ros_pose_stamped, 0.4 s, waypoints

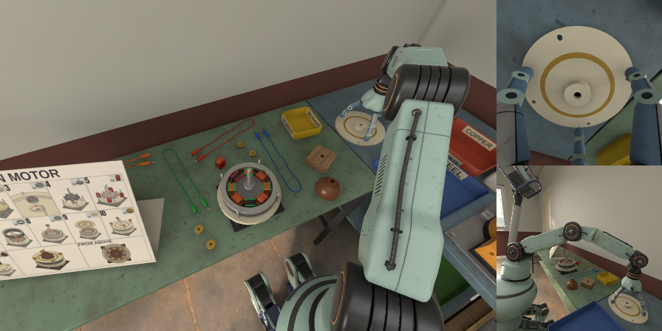R 419 -498 29, 0 1 -100, 1 100 1, 142, tips 0 -82 146, 71 41 147, -71 41 147. Base. Head -25 55. Camera 46 179 623, 52 -24 -82, -42 -91 0
pose: {position: {x: 0.4188, y: -0.4979, z: 0.0295}, orientation: {x: 0.005, y: 1.000, z: 0.003, w: 0.000}}
gripper: {position: 0.1421}
thumb: {thumb_x: 0.0000, thumb_y: -0.0822, thumb_z: 0.1465}
index: {index_x: 0.0708, index_y: 0.0414, index_z: 0.1466}
middle: {middle_x: -0.0709, middle_y: 0.0408, middle_z: 0.1466}
base: {forward: 0.0000, left: 0.0000, turn_left: 0.000}
head: {pan: -0.437, tilt: 0.959}

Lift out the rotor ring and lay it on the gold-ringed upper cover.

pose: {position: {x: 0.3886, y: -0.3519, z: 0.0920}, orientation: {x: 0.005, y: 1.000, z: 0.003, w: 0.000}}
thumb: {thumb_x: 0.0000, thumb_y: -0.0821, thumb_z: 0.1465}
index: {index_x: 0.0707, index_y: 0.0415, index_z: 0.1467}
middle: {middle_x: -0.0716, middle_y: 0.0408, middle_z: 0.1468}
base: {forward: -0.0001, left: 0.0000, turn_left: 0.000}
head: {pan: -0.439, tilt: 0.958}
